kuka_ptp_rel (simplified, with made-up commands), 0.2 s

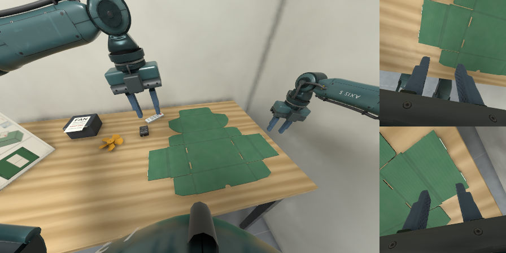R joints 99 50 -104 72 -77 82 -154, 551 -338 109, 1 11 -99, -9 -99 -11, 40. L joints 113 43 -87 106 113 -97 83, 409 144 273, 3 -10 -99, 28 -96 10, 40. Torso joints 316. Base. Head 4 40. Camera 113 6 473, 76 5 -64, 7 -100 0

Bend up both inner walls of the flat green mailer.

R: PTP_REL {A1 -4.70, A2 -2.31, A3 -0.02, A4 -5.75, A5 -0.44, A6 -3.54, A7 -3.68}
L: PTP_REL {A1 -4.72, A2 3.19, A3 -1.93, A4 4.33, A5 -4.86, A6 4.05, A7 -0.36}
